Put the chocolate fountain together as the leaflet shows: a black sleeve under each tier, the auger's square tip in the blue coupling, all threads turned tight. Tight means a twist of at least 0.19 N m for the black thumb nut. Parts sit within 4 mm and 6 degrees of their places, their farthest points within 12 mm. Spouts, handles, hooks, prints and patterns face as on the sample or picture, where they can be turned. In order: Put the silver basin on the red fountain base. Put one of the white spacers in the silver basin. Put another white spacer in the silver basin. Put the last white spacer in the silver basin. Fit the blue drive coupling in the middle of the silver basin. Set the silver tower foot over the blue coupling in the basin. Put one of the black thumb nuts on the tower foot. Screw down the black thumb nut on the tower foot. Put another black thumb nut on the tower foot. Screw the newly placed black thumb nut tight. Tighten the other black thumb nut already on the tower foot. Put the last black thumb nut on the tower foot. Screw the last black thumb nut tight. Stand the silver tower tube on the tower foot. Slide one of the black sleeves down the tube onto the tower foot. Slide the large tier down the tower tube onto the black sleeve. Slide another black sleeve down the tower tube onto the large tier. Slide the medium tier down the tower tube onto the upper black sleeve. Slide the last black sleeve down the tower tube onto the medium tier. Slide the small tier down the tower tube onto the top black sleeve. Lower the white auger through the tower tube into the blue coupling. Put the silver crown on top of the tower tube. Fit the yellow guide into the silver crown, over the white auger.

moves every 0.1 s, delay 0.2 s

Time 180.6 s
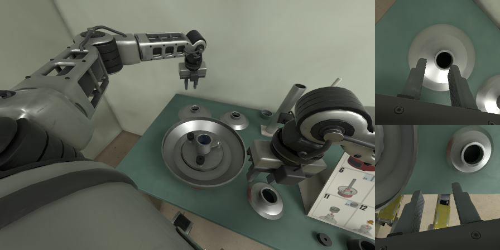C545 R550584277500600501599500488041e608540240 L504579391495594534599499517032e446525333 E535545

R552517473499499500500
R551520473
R550521473500498499500
R550522473
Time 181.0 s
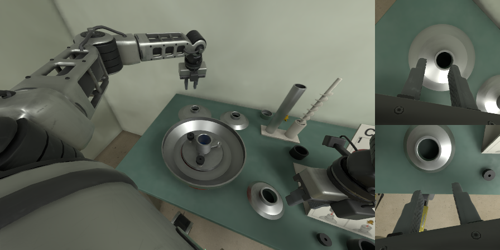C545 R573591266500600500599500489041e619542215 L504579391495594534599499517032e446525333 E535545

R545524476
R538528480500499500500
R526528486
R514526493
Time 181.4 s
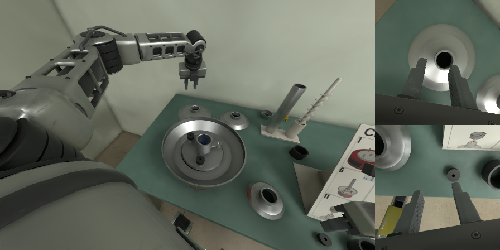C545 R593601255500600500600500491041e622543191 L504579391495594534599499517032e446525334 E535545

R505519498
R501509500
hold
hold
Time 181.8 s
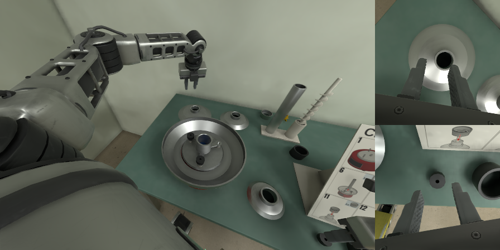C545 R598610252500600500600500492041e620544184 L504579391495594534599499517032e446525333 E535545

R499508500499502500500
R499517500499504500500
R499522501500504500500e500504504
R499522501500503500500
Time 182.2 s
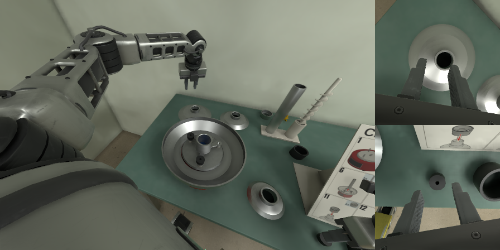C545 R598613252500600499600500490041e620545184 L504579391495594534599499517032e446525334 E535545

R500520500
R500517500500501500500
R500509500
hold
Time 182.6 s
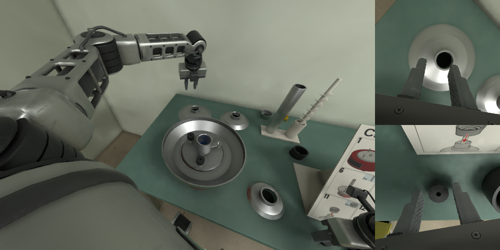C545 R598622252500600499599500487041e620548186 L504580391495594534599499517032e446525333 E535545

R500500500
hold
R500500500500500500460
hold
hold
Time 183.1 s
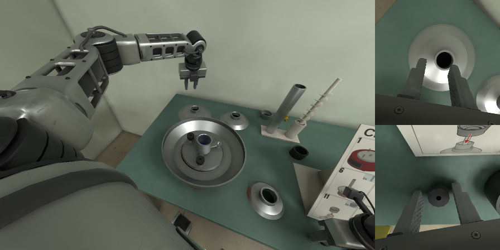C545 R598624252500600499599500486041e620549187 L504580391495594534599499517032e446525333 E535545

hold
R500498500
R500489500
R500478501500499500500
R497471503500495500500
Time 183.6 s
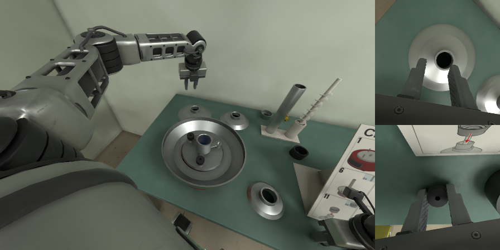C545 R598623252500600499599500486027e620549187 L504580391495594534599499517032e446525333 E535545

R493470507500490500500
R487474512500483500500
R482478518500475500500
R476478524500465500500
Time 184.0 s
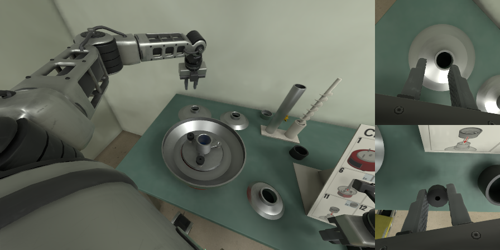C545 R596612253500600500600500493027e621545187 L504580391495594534599499517032e446525334 E535545

R471476529500458500500
R467473532500453500500e498492549
R465472534500450500500
R464471535500448500500
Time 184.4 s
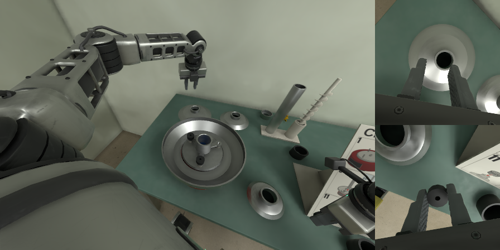C545 R587602263500600500591500541027e621545200 L504580391495594534599499517032e446525334 E535545

R464471536500448500500
R464474536500448500500
R464479535500447500500
R464486535500447501500
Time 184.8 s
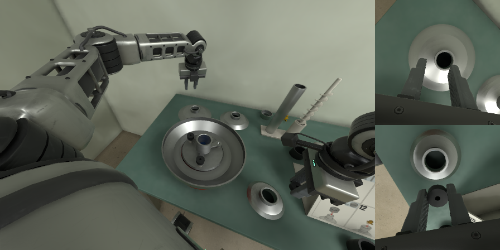C545 R571590278501600500538500593027e617540223 L504580391495594534599499517032e446525333 E535545

R464493536500448501500
R464498536500448500500
R464500535501447500500
R465500535501447500500
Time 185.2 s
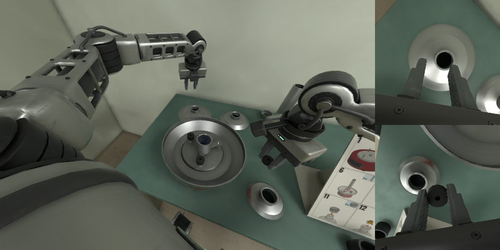C545 R556583293500600499462501592027e606537243 L504579391495594534599499517032e446525334 E535545

R465500535501448500500
R467500532501453501500
R472501528501458501500
R478502522501467500500
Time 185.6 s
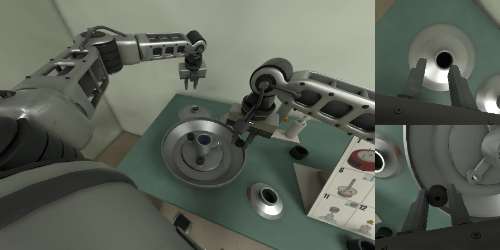C545 R540583308501600500408501539027e590535258 L504580391495594534599499517032e446525333 E535545

R484505516501475500500
R490510510501484500500
R495514505500492500500
R498510502
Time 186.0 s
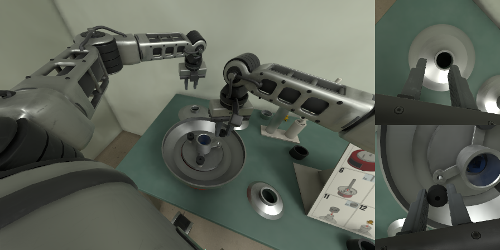C545 R530584318500600500401500490027e578534265 L504580391495594534599499517032e446525333 E535545

hold
hold
hold
R501501497500494500500
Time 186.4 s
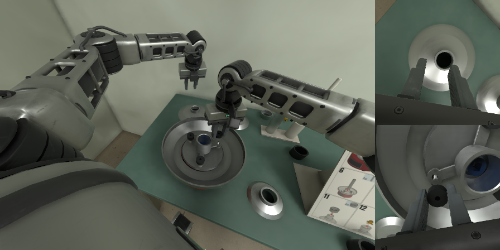C545 R529588320500600500402500482027e576536265 L504580391495594534599499517032e446525333 E535545

R502502495500487500500
R502502493500483500500
R502503492500483500500
R501505494500487500500
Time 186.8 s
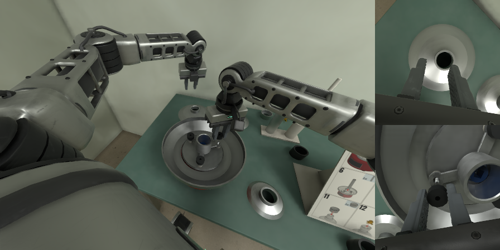C545 R529589318500600500404500470027e577536265 L504580391495594534599499517032e446525333 E535545

R501508497500493500500
R500510499
R500511500
R500508500
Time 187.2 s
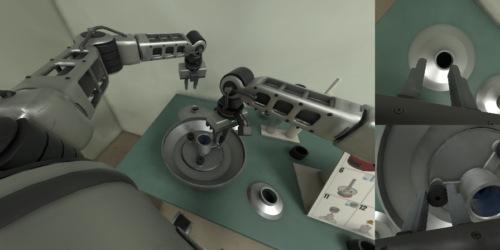C545 R530591316500600500410500456027e580537264 L504580391495594534599499517032e446525333 E535545

hold
hold
R500501499499525500500
R500501499499549500500
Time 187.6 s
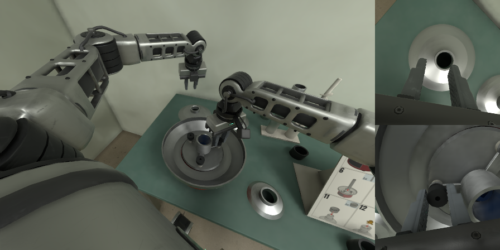C545 R529594316500600501410500455027e580538264 L504580391495594534599499517032e446525333 E535545

R500501500499559500500
R500501500499559500500
R500501500500560500500
R500501501500560501500e499506500
